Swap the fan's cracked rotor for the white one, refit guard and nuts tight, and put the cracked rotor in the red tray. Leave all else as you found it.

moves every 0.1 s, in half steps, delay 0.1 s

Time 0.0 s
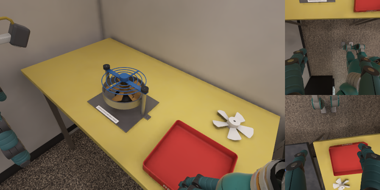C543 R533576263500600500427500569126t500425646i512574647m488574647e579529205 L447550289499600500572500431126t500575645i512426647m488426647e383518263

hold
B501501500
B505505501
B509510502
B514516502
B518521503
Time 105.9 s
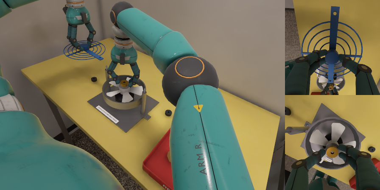C543 R485592373500600500600500505035t500473645i512524647m488525647e520539307 L441575408500600500564500577026t500522645i512480646m488479646e384536364

R500500500500398500500
R500500500500398500500
R500500500500398500500
R500500500500398500500e500500500
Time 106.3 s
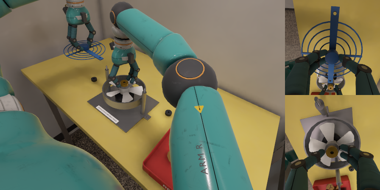C543 R485592373500600500560500580039t500472645i512527646m488527647e521541307 L441575408500600500564500577026t500522645i512480646m488479646e384536364

R500500500500398500500
R500498500500398500500
R500500500500398500500
R500500500500398500500
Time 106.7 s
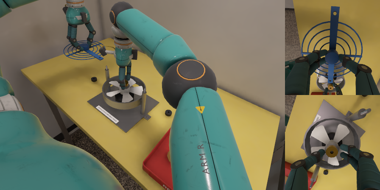C543 R485592373500600500486500599039t500472645i512527646m488527647e521541308 L441575408500600500564500577026t500522645i512480646m488479646e384536364

R500500498500398500500e504502501
R500500500500398500500
R502500500500398500500
R500500500500398500500e500498500
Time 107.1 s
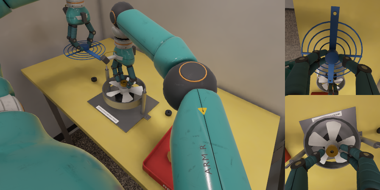C543 R485592373500600500427500569039t500472645i512527646m488527647e521542308 L441575408500600500564500577026t500522645i512480646m488479646e384537364

R500500500500398500500
R500500500500396500500
R500502500500396500500
R500500500500398500500
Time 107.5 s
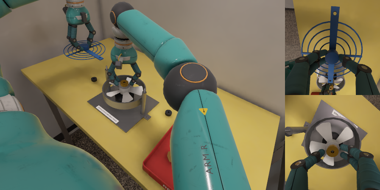C543 R485592373500600500401500488039t500472645i512527646m488527647e522543308 L441575408500600500564500577026t500522645i512480646m488479646e384537364

R500500500500400500500e500502500
R500500500500398500500
R500500500500398498500
R500500500500404500500
